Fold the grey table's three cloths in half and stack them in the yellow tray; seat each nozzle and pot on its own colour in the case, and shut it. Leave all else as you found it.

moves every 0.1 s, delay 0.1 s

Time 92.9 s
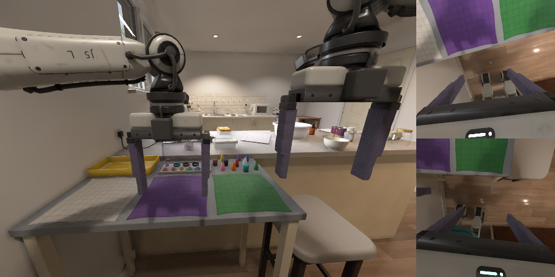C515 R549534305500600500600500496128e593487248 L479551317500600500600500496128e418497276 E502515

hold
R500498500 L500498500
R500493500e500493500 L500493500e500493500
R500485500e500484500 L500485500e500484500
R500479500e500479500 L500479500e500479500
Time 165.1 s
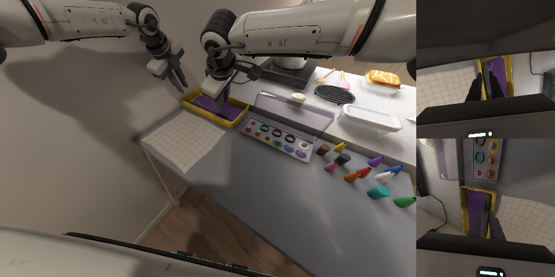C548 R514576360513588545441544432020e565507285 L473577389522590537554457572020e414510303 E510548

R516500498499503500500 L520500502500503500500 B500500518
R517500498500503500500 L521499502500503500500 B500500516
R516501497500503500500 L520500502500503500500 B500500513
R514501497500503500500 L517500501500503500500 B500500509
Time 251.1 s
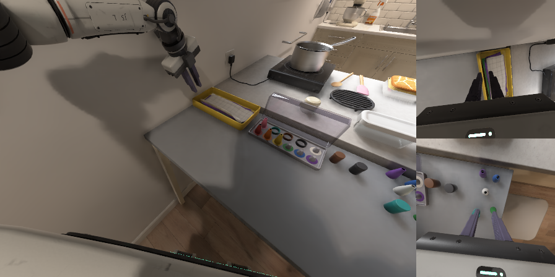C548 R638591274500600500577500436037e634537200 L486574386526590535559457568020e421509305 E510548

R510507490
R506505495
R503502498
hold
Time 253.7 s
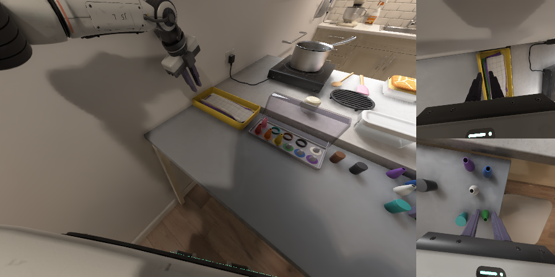C548 R641605270500600500576500435031e633540196 L486574386526590535559457568020e421509305 E510548

R500500500500500500497
hold
R500500500500500500497
hold
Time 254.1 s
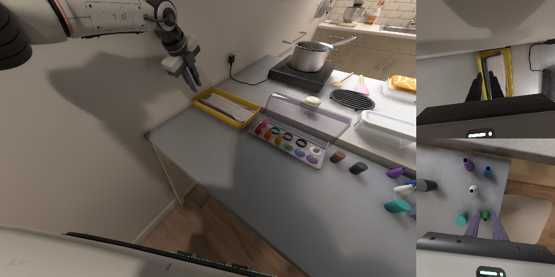C548 R641605270500600500576500435025e633540196 L486574386526590535559457568020e421509305 E510548

R500500500500500500497
hold
R500500500500500500497
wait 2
R500497500
R500494500
R500489500
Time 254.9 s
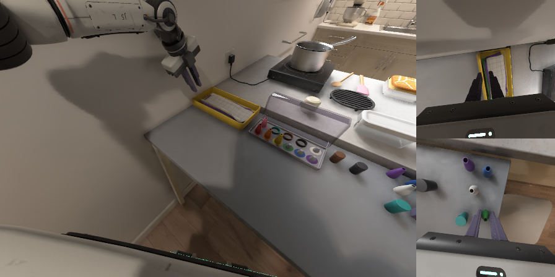C548 R641604270500600500576500435024e633539196 L486574386526590535559457568020e421509305 E510548

R500484501
R499480501
R497478503499500500500
R494479506
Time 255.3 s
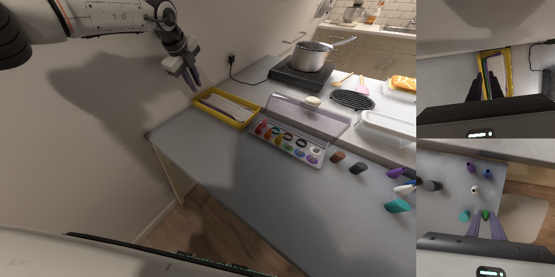C548 R641597271500600500576500435024e633539197 L486574386526590535559457568020e421509305 E510548

R490481509
R484485514
R478489520
R473495525
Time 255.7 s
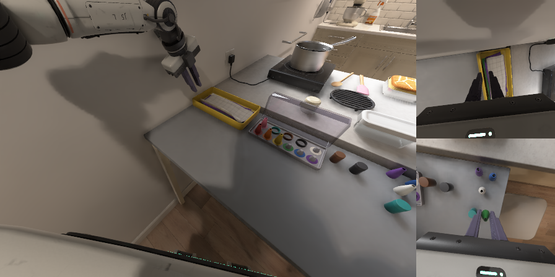C548 R635589276500600500576500435024e634536204 L486574386525590535559457568020e421509305 E510548

R470498528
R469500529
R468500529e499487530
R468500529e497484532
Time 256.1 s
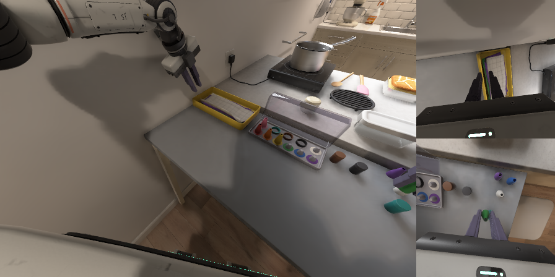C548 R622589288500600499576499435024e634531217 L486574386525590535559457568020e421509305 E510548

R469499529
R469500529
R468501529
R468500530
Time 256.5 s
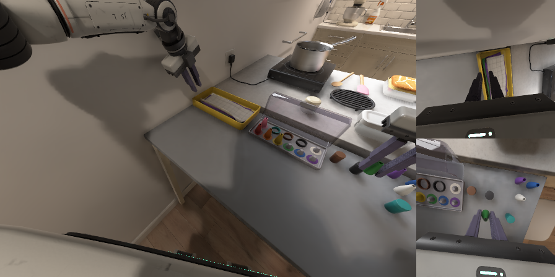C548 R608588300500600499576499435024e632525232 L486574386525590535559457568020e421509305 E510548

R468500529
R468500529
R468500529
R468500529
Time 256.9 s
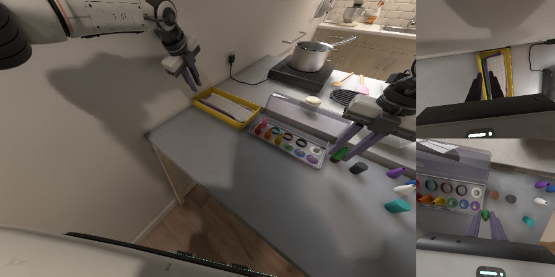C548 R594589313500600499576499435024e625522248 L486574386525590535559457568020e421509305 E510548

R469501529
R471503527e480495529
R475505524
R480508519
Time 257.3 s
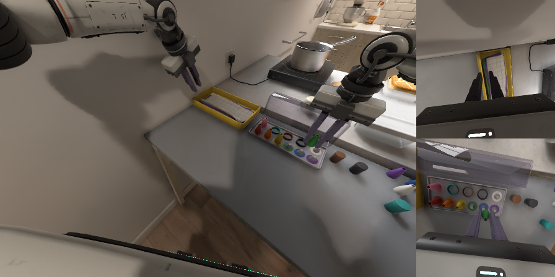C548 R581590325500600499576499435024e616521261 L486574386525590535559457568020e421509305 E510548

R485509514
R490507509
R494505505
hold
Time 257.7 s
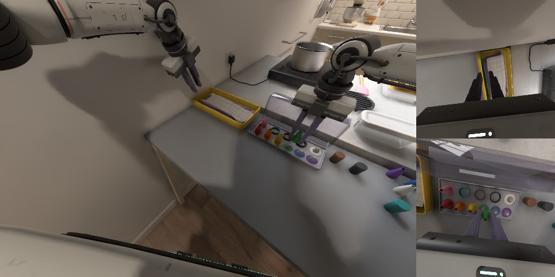C548 R575593331500600499576499435024e612522266 L486574386525590535559457568020e421509305 E510548

R500500501
hold
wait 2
R500502500
R500504500501499500500
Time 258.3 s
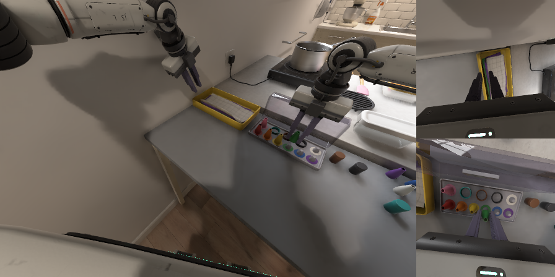C548 R575594331500600500576500435024e612522266 L486574386526590535559457568020e421509305 E510548

R501505500
R501505500
R500506500
R500506500
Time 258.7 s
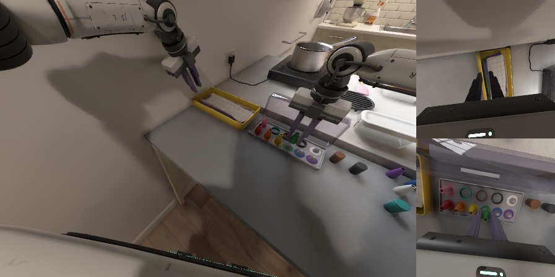C548 R575596331500600500577500436024e613523266 L486574386526590535559457568020e421509305 E510548

R500506500
R500506500
R500506500
R500506500
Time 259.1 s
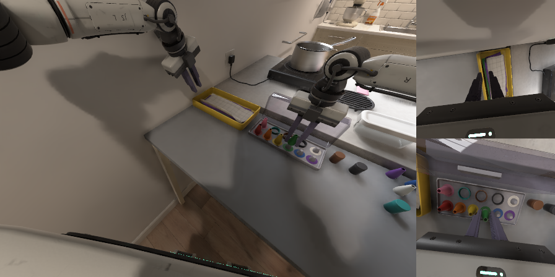C548 R575598331500600500577500436024e613525266 L486574386526590535559457568020e421509305 E510548

R500505500
R500505500
R499506500
R499506500
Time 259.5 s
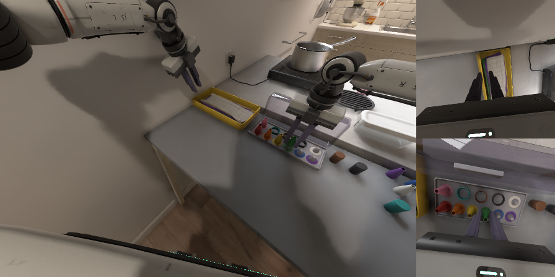C548 R575601331500600500577500436024e613526266 L486574386526590535559457568020e421509305 E510548

R500506500
R501506500
R501505500
R501503500
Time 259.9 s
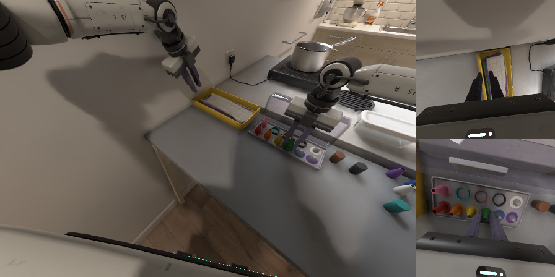C548 R575603331500600500577500436024e613527267 L486574386526590535559457568020e421509305 E510548

R501502500
R501503501
hold
hold
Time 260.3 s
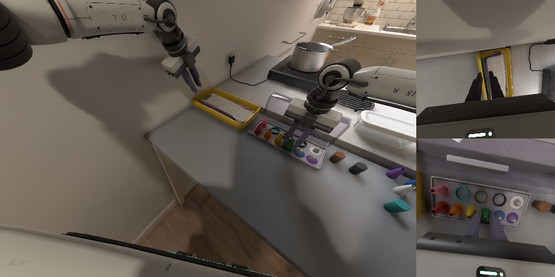C548 R575604331500600500577500436024e613527267 L486574386526590535559457568020e421509305 E510548

hold
R500500500
hold
hold
hold
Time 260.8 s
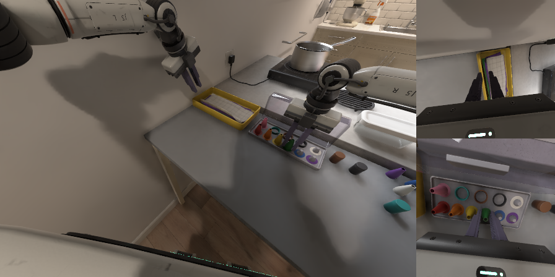C548 R575604331500600500577500436024e613527267 L486574386526590535559457568020e421509305 E510548

R500500501500500500505
hold
hold
R500501500
hold
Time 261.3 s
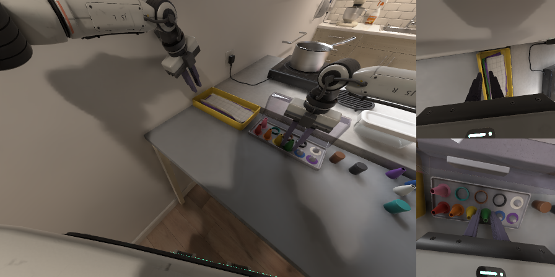C548 R575604331500600500577500436029e613527267 L486574386526590535559457568020e421509305 E510548

hold
R500498500
R501496500
R501491500
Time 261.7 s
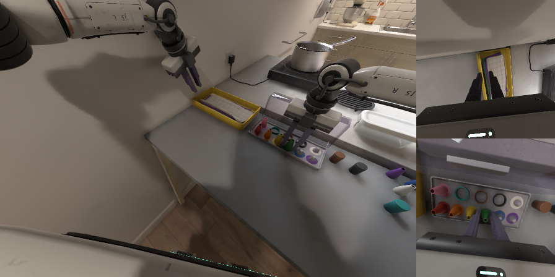C548 R575603331500600500577500436029e613527267 L486574386526590535559457568020e421509305 E510548

R500486500
R500481500
R502479499
R507480496
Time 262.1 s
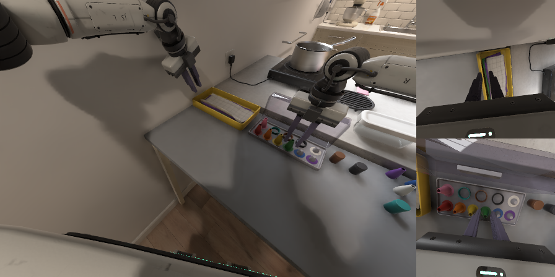C548 R575595331500600500577500436029e613524266 L486574386526590535559457568020e421509305 E510548

R512483494
R519487490499501501500
R526491487499501501504
R533496484500500500500
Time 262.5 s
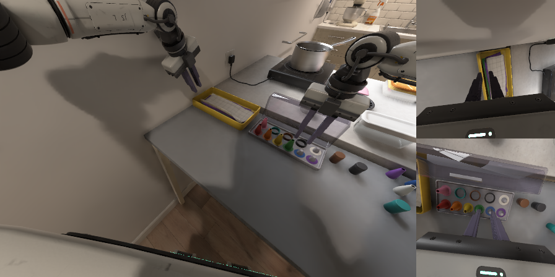C548 R583589327499600500576501435029e618522260 L486574386526590535559457568020e421509305 E510548

R537498482500500500506
R539499481500500500500
R539500481e515501474
R539501481
